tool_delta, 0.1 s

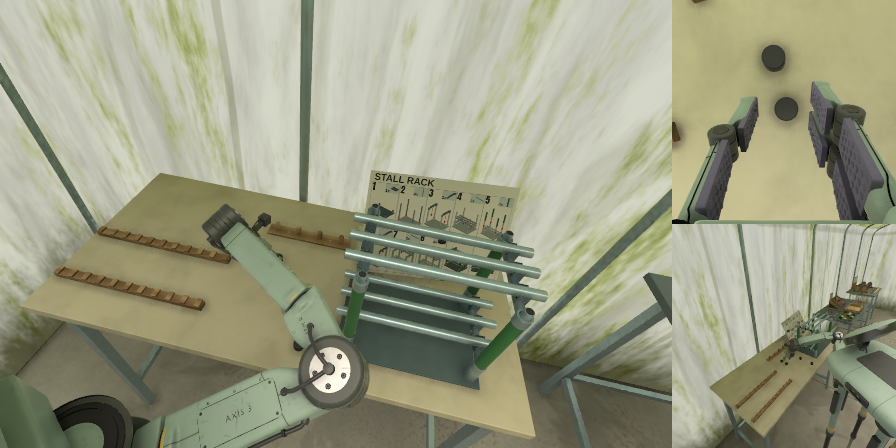R -130 703 570, 22 89 40, 87 0 -49, 43. Base. Camera 781, 6 70 72, 100 -9 0

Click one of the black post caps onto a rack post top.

R499500502500500500500 B500500500
